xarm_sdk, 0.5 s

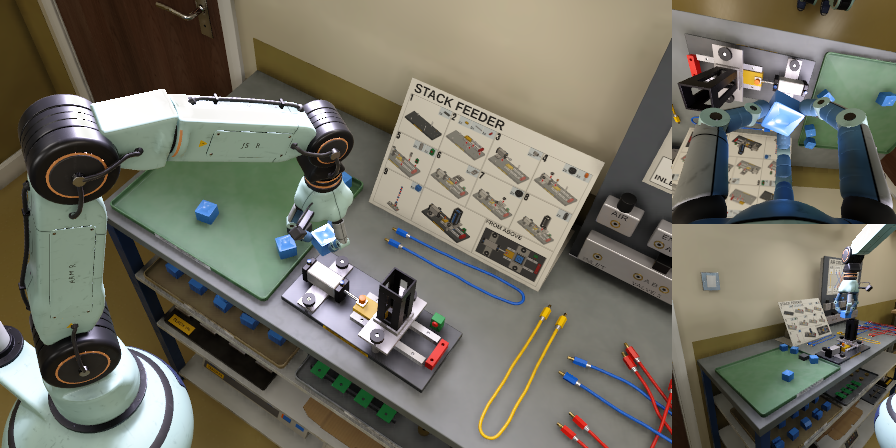R 375 -204 1153, 0 1 -100, 36 93 1, 40, tips 0 -27 146, 25 14 146, -25 14 147. Base. Camera -181 -621 2104, 49 35 -80, 57 -82 -1
arm.set_servo_cartesian([374.9, -203.7, 1152.7, 179.3, 0.0, 158.7])
arm.set_gripper_position(238)
arm.move_thumb(0.0, -27.0, 146.0)
arm.move_index(24.6, 14.4, 146.3)
arm.move_middle(-24.8, 13.6, 146.9)
base.move(0.0, 0.0, 0.0)

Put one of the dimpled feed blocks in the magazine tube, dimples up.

arm.set_servo_cartesian([398.7, -330.6, 1144.7, 180.0, 0.3, 176.2])
arm.set_gripper_position(151)
arm.move_thumb(0.0, -20.5, 143.6)
arm.move_index(15.3, 9.8, 142.8)
arm.move_middle(-13.8, 9.6, 142.9)
